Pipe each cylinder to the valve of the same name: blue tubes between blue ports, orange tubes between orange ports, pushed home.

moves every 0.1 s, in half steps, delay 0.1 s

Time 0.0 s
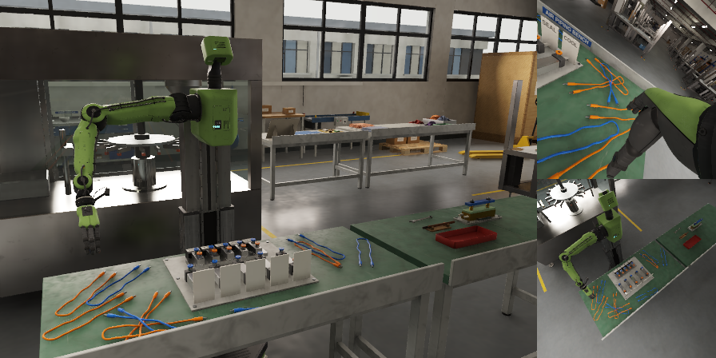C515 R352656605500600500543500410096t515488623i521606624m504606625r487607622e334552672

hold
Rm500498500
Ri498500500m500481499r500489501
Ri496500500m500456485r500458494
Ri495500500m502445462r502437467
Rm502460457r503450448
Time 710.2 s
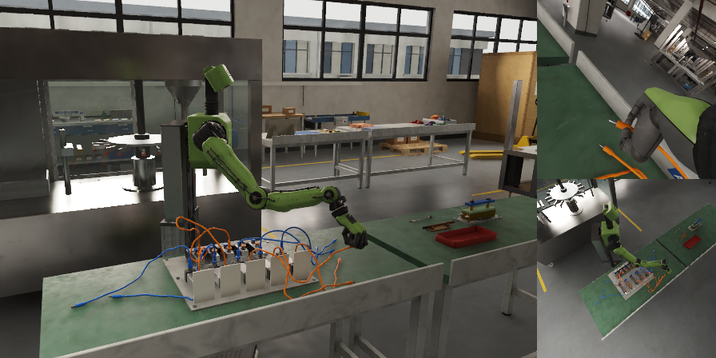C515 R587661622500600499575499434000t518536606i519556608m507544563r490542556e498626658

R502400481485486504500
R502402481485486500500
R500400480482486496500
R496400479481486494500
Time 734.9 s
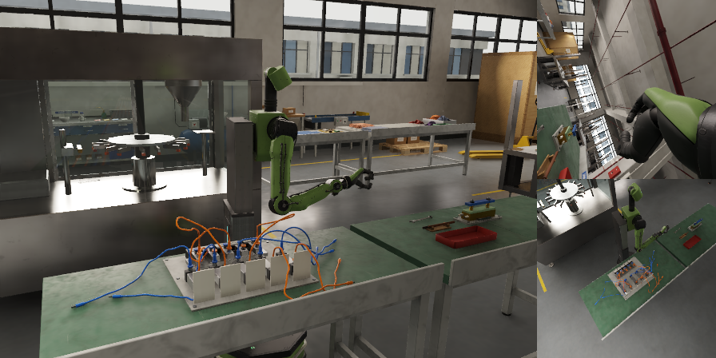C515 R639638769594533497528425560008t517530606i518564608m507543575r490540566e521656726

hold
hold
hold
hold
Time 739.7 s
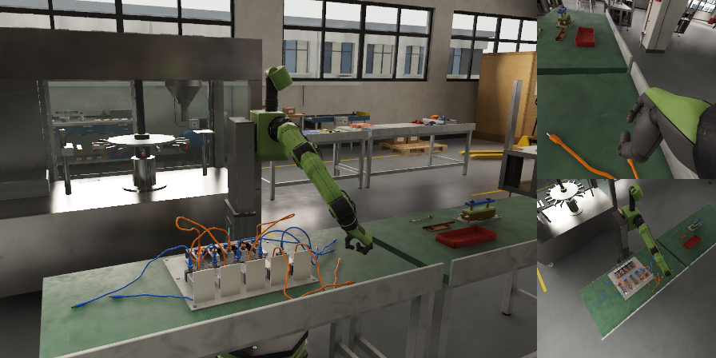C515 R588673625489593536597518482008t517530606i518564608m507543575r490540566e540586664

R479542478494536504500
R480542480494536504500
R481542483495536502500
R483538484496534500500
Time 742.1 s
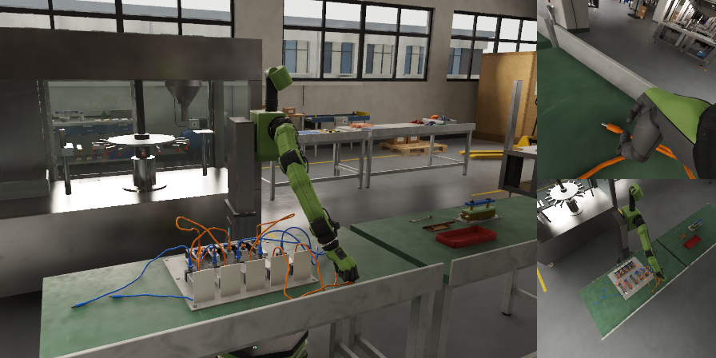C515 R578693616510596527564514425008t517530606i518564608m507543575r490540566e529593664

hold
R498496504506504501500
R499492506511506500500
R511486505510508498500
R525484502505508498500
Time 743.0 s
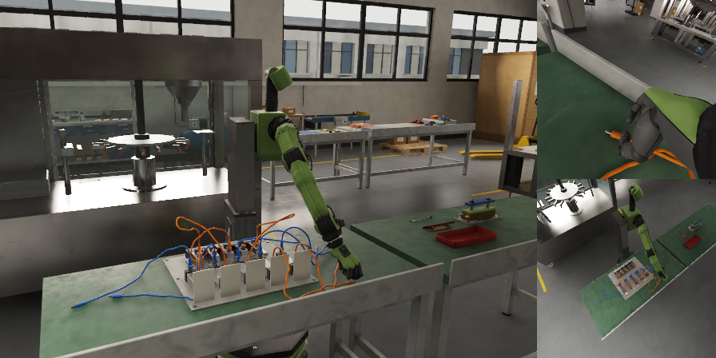C515 R582691617509596527563515424008t517530606i518564608m507543575r490540566e532590663

hold
hold
hold
R501518503485506500500
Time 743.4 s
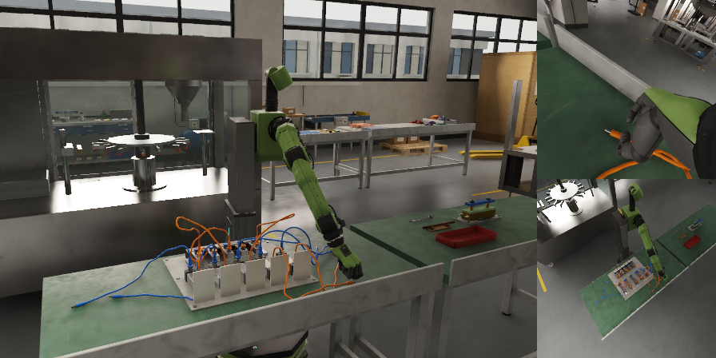C515 R582691617507596526563516424008t517530606i518564608m507543575r490540566e533589663

R500532509471512500500
R495532511479508497500
R493528506494500493500
R493524501500496491500
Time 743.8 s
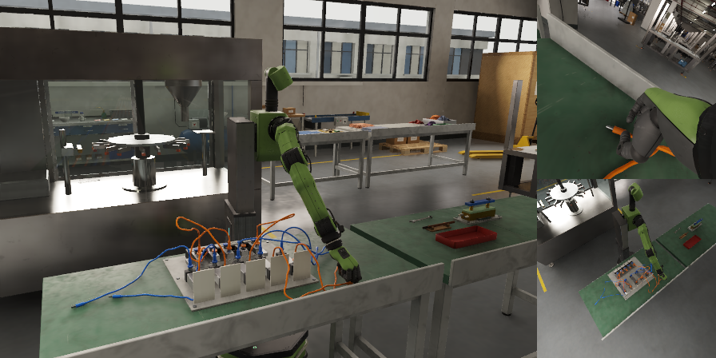C515 R582697618509599512559504420008t517530606i518564608m507543575r490540566e530591664

R497518501500496491500
R499512502
R502508501500498496500
R502504501
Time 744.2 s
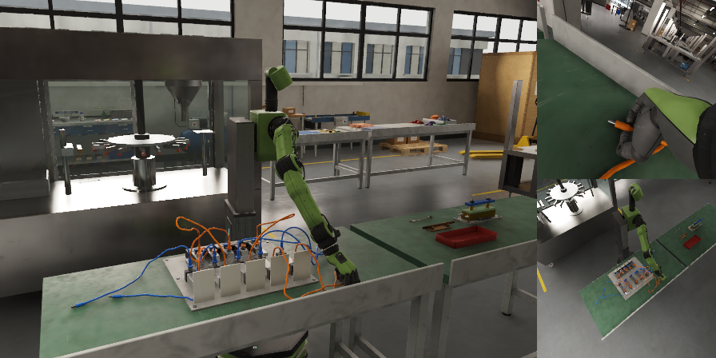C515 R581701618514598512561501421008t517530606i518564608m507543575r490540566e525599665

hold
hold
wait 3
Rt500505500i500495500
hold
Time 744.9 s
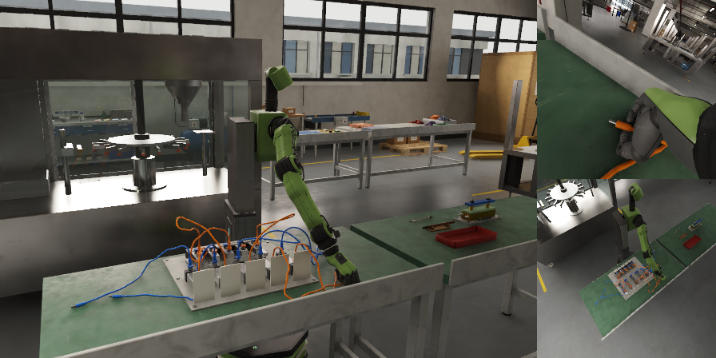C515 R581702618514598512562501421008t517530606i518564608m507543575r490540566e525601666

Ri501494500
Rt500502500i501494500
Rt500499500i500499499
Rt501508494i502490493m500500498r500500498
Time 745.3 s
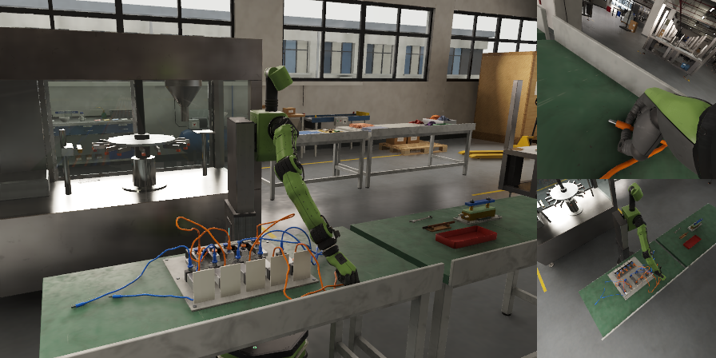C515 R581702618514598512562501421001t517534607i518558609m507543575r490540566e525601666

Rt503520486i504481485m500500497r500500497
Rt504527480i506476480m500500497r500500497
Rt504525483i506477482m500500497r500500497
Rt504526482i506475481m500500497r500500497
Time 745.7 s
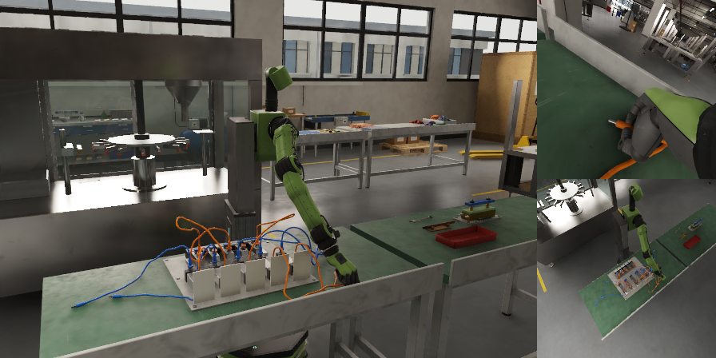C515 R581702618514598512562501421000t518536605i519556607m507543572r490540564e525601666

Rm500500497r500500497
Rm500500497r500500497
hold
Rm500500497r500501497
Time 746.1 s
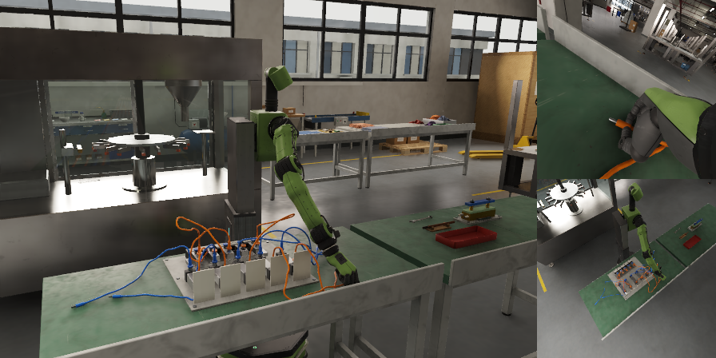C515 R581702618514598512562501421000t518537605i519556607m507543568r490540559e525601666

hold
R500492500501500503500m500500497
R500480500504500506500i506474480m500501498r500501499
R507468503508498508500
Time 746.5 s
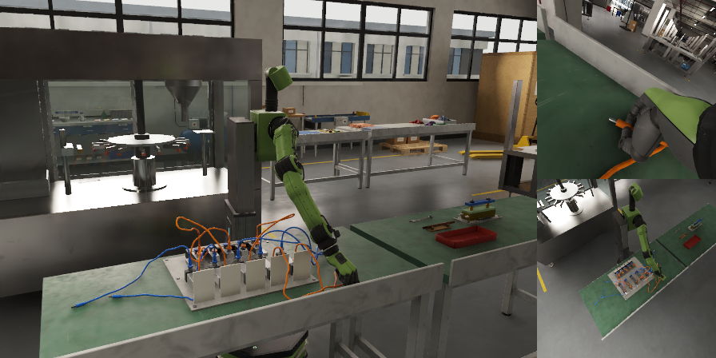C515 R581700618513598513562502421000t518537605i519556607m507543564r490541557e526597665

R522458510516496509500
R534458517522488505500m500501499r500501499
R535464524522478501500
R530466526521472498500
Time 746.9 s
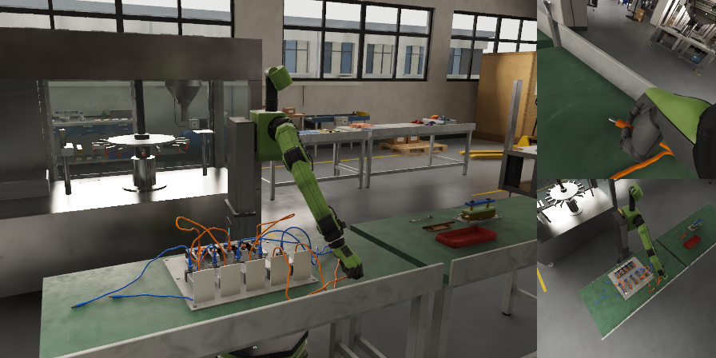C515 R586692621507596526567514427000t518537605i519556607m507545563r490543556e534589663

R529462528519470497500
R528456526517468497500
R526452525517468497500
R524450526517468497500
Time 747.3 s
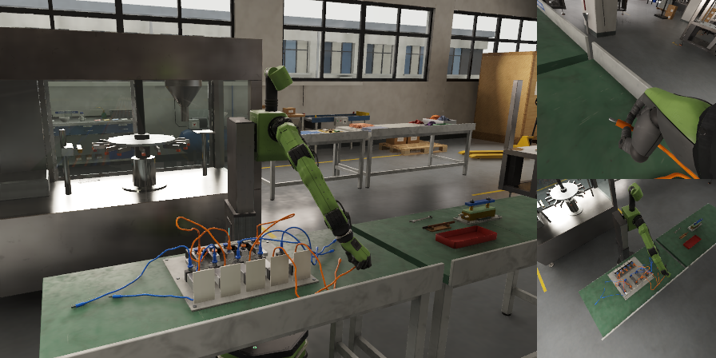C515 R593683627502592540582522447000t518537605i519556607m507545563r490543556e539587664

R523446528515466496500
R521444527512466497500
R520442529512466497500
R517440531513468495500
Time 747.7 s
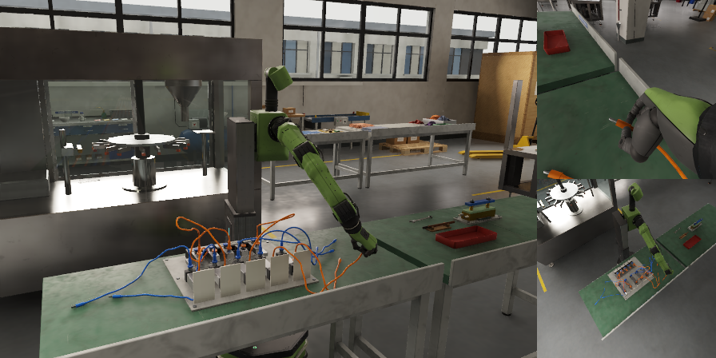C515 R597671633493587548593524472000t518537605i519556607m507545563r490543556e544584664

R517440531513468495500
R514440533513466495500
R513438534511466494500
R512440536512466492500
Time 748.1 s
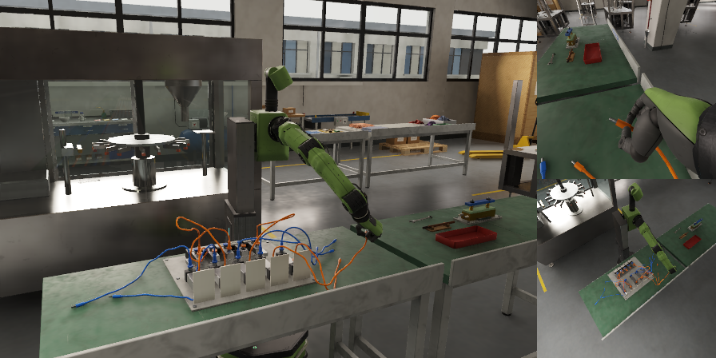C515 R600659639484584553597522495000t518537605i519556607m507545563r490543556e548582665

R511438535512468492500
R510440537512468492500
R512440538512466492500
R511440540510466491500
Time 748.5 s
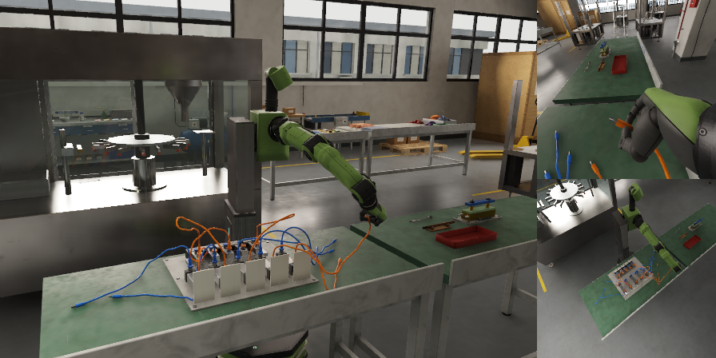C515 R603645647474580555596514524000t519537605i519556607m507545563r490543556e554577667

R513442541510468491500
R516444542510468491500
R515448546510468491500
R516452549510466491500
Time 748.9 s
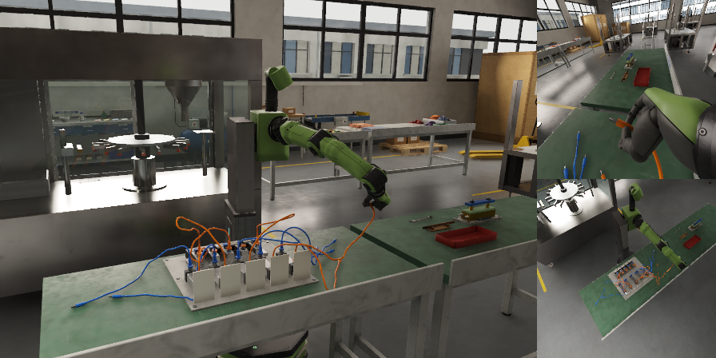C515 R606632656466578553587505548000t519537605i519556607m507545563r490543556e559573669

R518456552509466489500
R520462553509468491500
R517468549508472492500
R513476541505478494500
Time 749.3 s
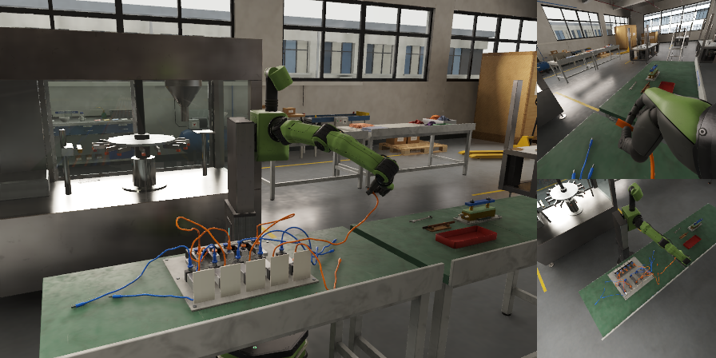C515 R610623667459577548573496568000t519537605i519556607m507545563r490543556e564567671

R508482530504484495500
R505490518503490497500
hold
hold
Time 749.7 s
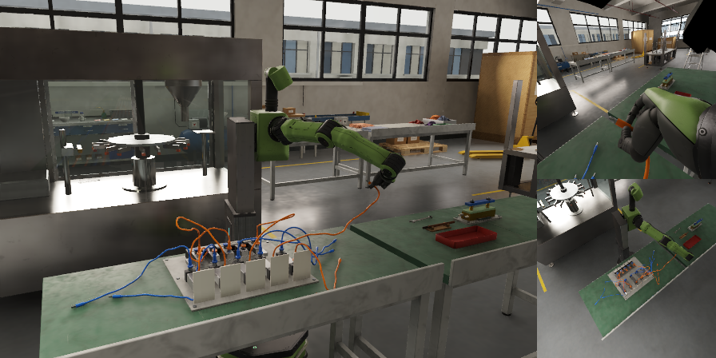C515 R611620672456577546565492576000t519537605i519556607m507545563r490543556e566565673

hold
B499500497
B497500490
B494500478
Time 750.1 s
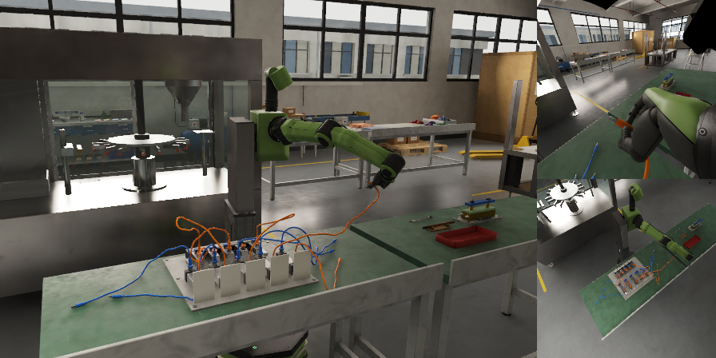C515 R610620671457577546566492575000t519537605i519556607m507545563r490543556e564565672

R496498498501500498500 B490500466
B487501455
R495498498 B484501446
R495498498 B481501440
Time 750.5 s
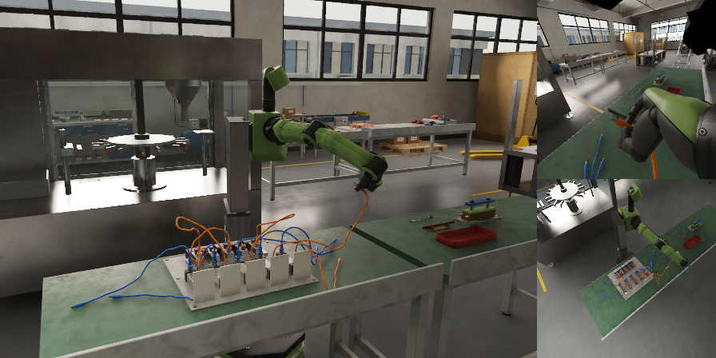C515 R589620656464577552575491565000t519537605i519556607m507545563r490543556e544565662

Rt502525482i506474479 B479501434
B479501428
B478502424
B477502422
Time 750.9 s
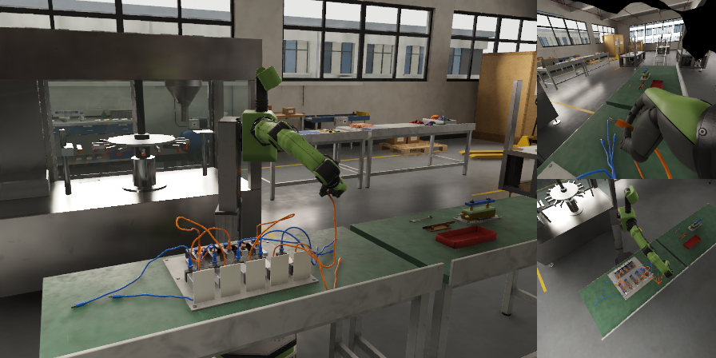C515 R555620639474577558586491550000t518537605i519556607m507545563r490543556e517565655

R497500501 B477502424
B478502427
B479501431
B480501436
